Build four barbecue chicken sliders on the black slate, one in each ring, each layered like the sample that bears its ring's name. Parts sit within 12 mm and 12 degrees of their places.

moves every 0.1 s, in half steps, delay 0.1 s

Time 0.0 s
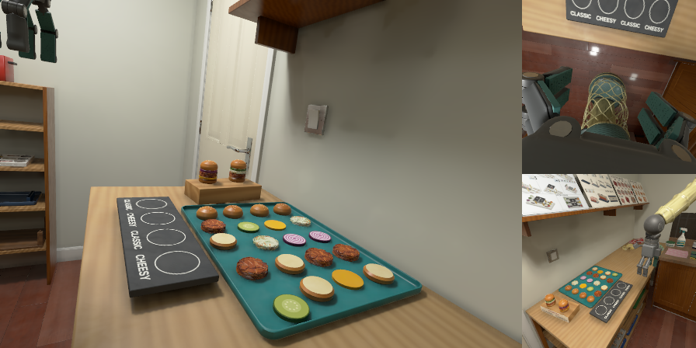C513 R409493364500600500535500407112e401383256

hold
B504500502
B515500508
B528500516
B540501523
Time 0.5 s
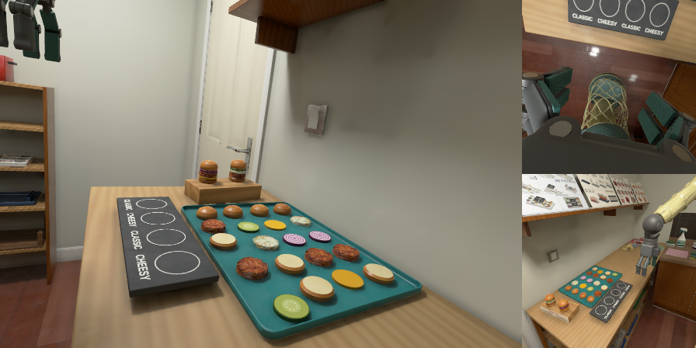C513 R412493369500600501538500407112e407382260

R506504505 B550501529
B556502531
R499500502 B559502533
B557502530
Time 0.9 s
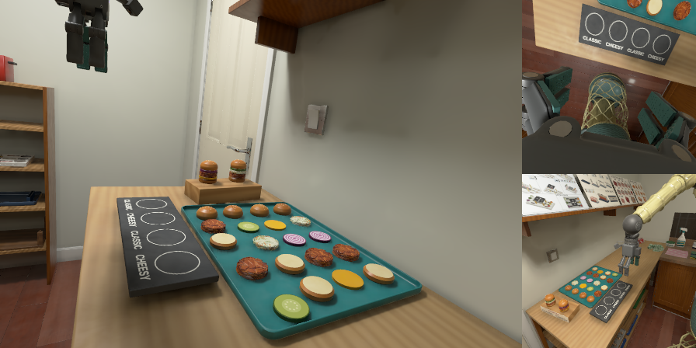C513 R424493386500600500545500411112e424383275

B552501527
B543501523
B531501518
B516500509
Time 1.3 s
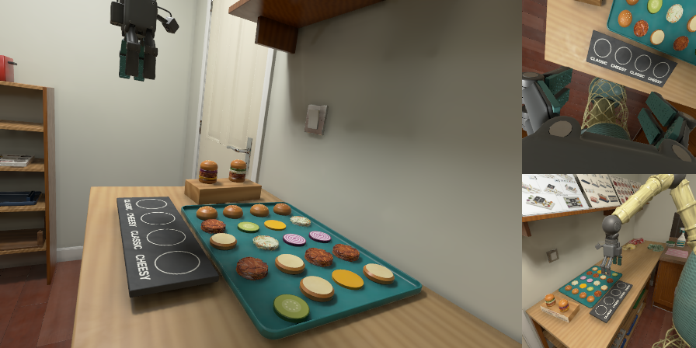C513 R435493404500600500552500415112e445383294

R496496496
hold
hold
hold
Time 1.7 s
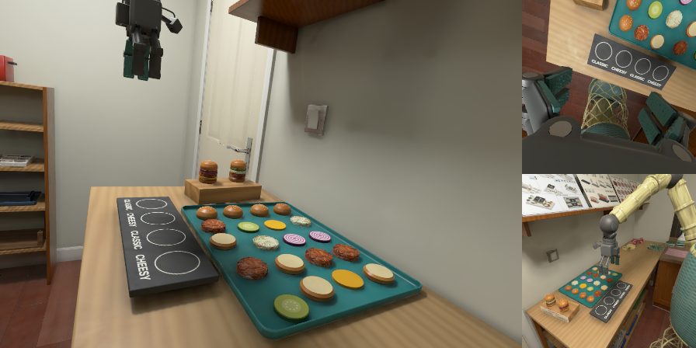C513 R436493405500600500553500415112e449383298

hold
hold
hold
hold
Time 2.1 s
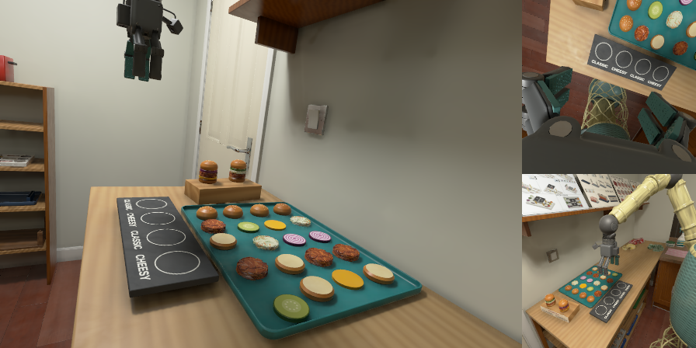C513 R436493406500600500553500415112e449383298

hold
E497502
E479510
E452523
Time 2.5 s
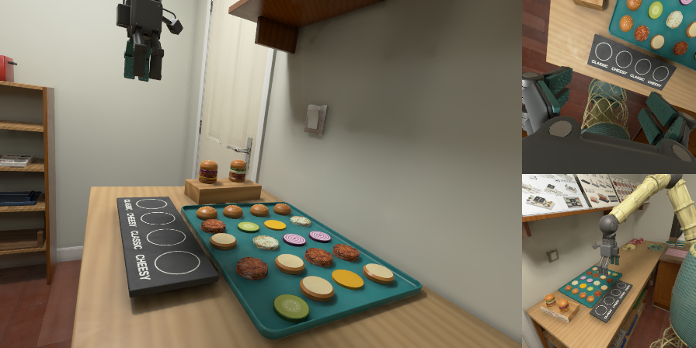C513 R436493406500600500553500415112e449383298

E429535
E426537
E445527
hold
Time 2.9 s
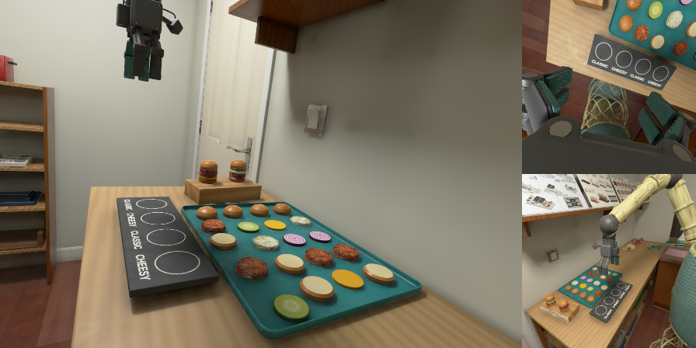C513 R436493406500600500553500415112e449383298

hold
hold
hold
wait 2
R509506496500496500461
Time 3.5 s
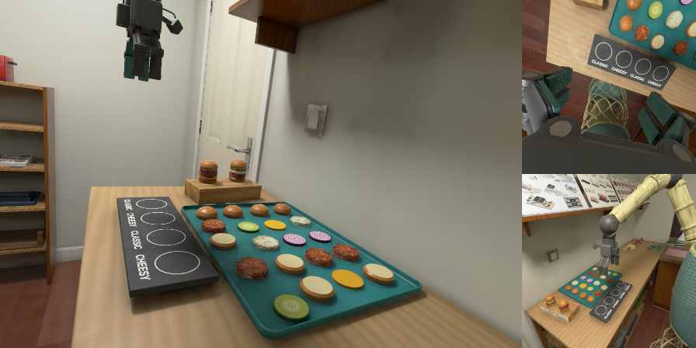C513 R436493406500600500553500415112e449383298

R522516489500492500500
R545526478500488500500
R565534470500484500500
R578540461500484500500e558532465
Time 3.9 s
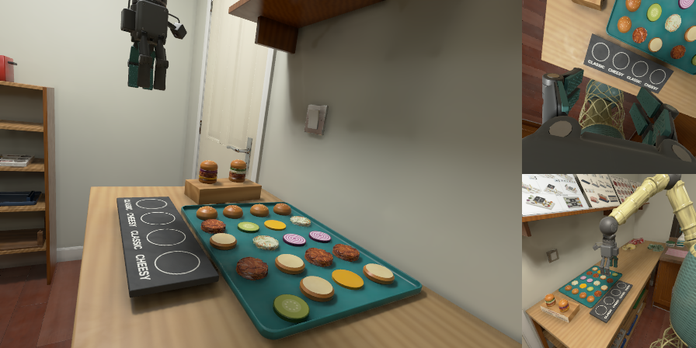C513 R443497403500600500558500419073e455386294

R584540458500484500500e561534459
R589538458500482500500e557534457
R589538458501482498500e553536457
R589538458499484497500e551538456
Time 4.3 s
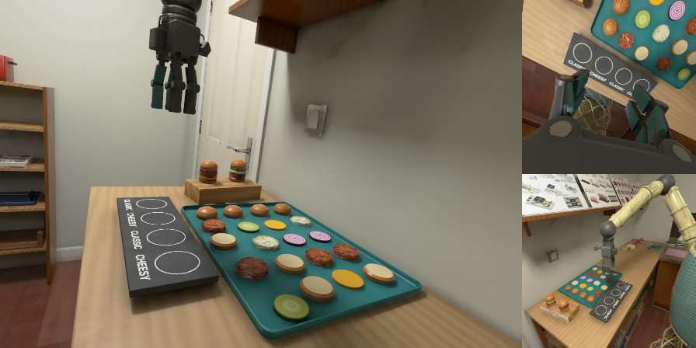C513 R459505395499600500567501426073e466392287

R589536458498484499500
R589538458500484500500
R589538458501484498500
R587538457499482497500e541542458
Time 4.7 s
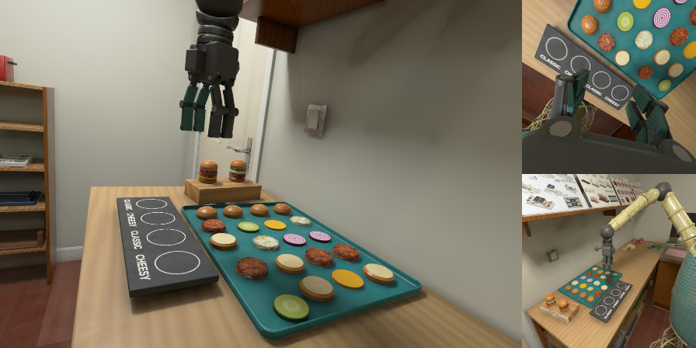C513 R479513385499600500576501435073e477400277

R587540457499482497500e543546459
R587542457500484500500e540546460
R586542458500484500500e534544464
R583546459499482497500e532546467
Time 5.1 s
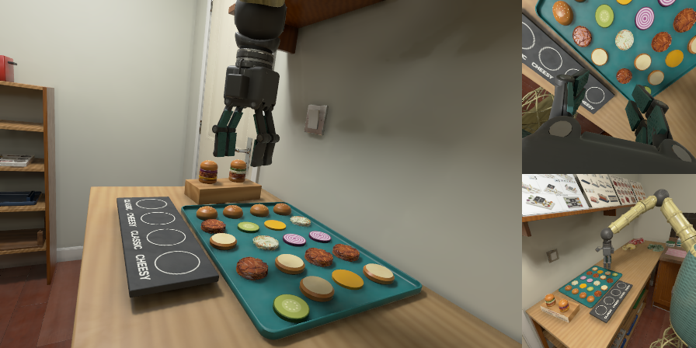C513 R498522375499600500584501446073e486410268

R583548459499482497500e531546469
R583552461500484500500e532546472
R582554463501484498500e531548475
R577562463501484498500e529550479
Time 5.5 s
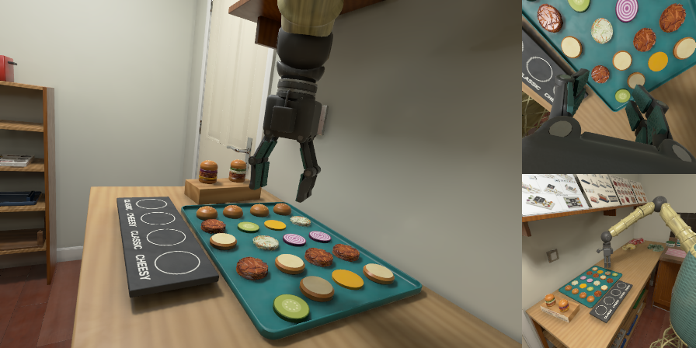C513 R519535365499600500591501459073e495424260

R569566466501484498500e528550485
R557570473499482497500e528548494
R541568481499484497500
R525554490501488498500
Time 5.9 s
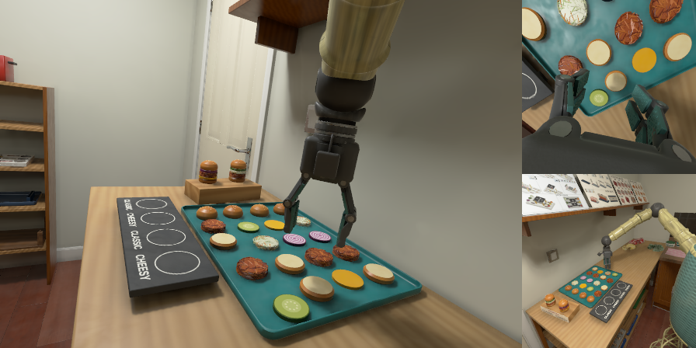C513 R532547359500600500595500469073e500432257

R508536497500490500500
R500520500
R499508502
hold
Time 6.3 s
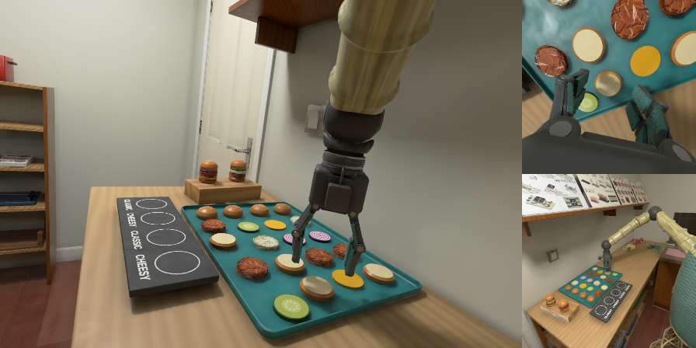C513 R535557357499600500597501477073e503437259

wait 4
R499498502
hold
hold
hold
R497502496
R496506494
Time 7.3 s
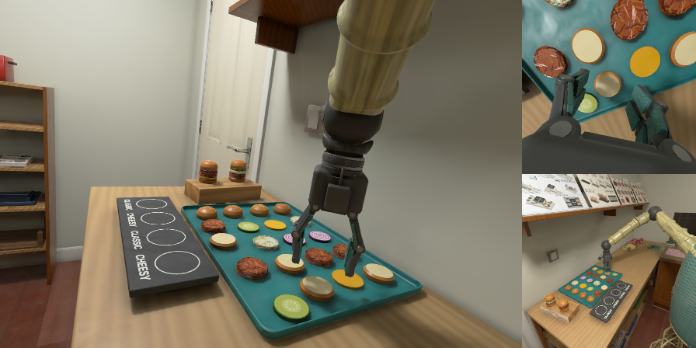C513 R535557357500600500597500476073e503437259

R498514495
R498526495e505514498
R499538497e509520500
R499542497
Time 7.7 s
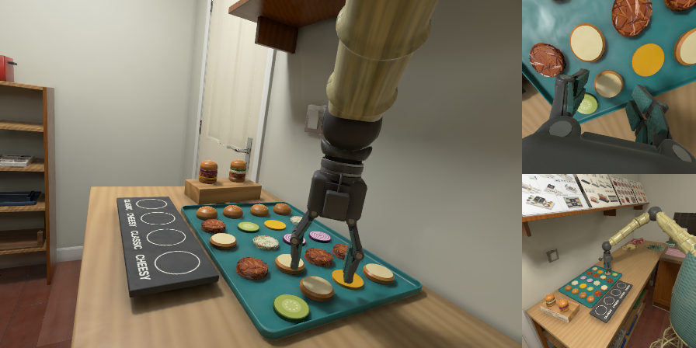C513 R535561356500600500597500476073e504440259

R500534500
R499522502
R497512501
R498506499
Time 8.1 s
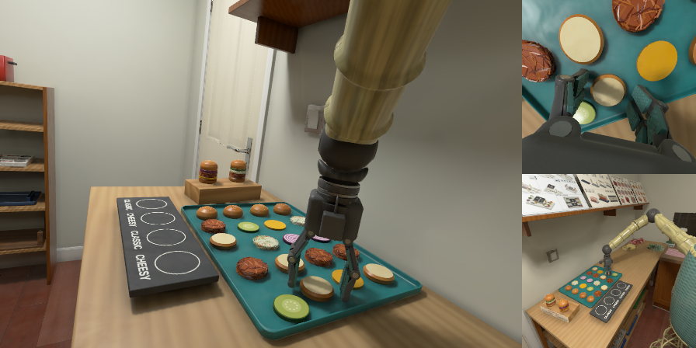C513 R535568356500600500597500476073e505442261

R500502500
hold
R499498502501500498478
hold
